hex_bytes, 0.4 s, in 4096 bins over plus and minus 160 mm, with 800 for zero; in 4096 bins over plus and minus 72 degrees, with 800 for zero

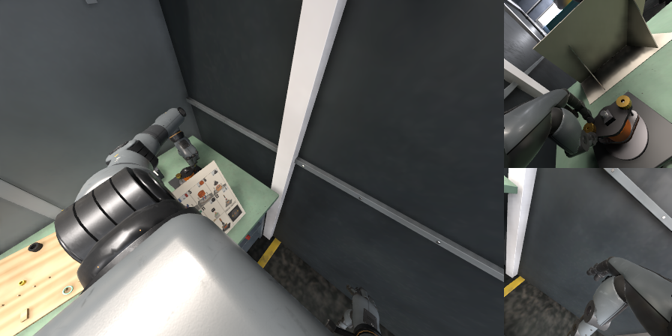R 308 709 -15, 0 100 1, 64 -1 77, 96, tips 17 -13 122, 29 106 123, 6 107 125, -18 107 121. L -298 645 533, 5 100 -2, -76 5 65, 5, tips 16 -31 122, 25 -61 124, 6 -45 64, -14 -42 57. Base. Head 40 52. Camera 1543, 0 78 62, 100 0 0

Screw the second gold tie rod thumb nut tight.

8008008008008008000008008008008008008008008008008008008008057EE7F980B81F9C5FFF800800800800800800800800800800800800800800800800800
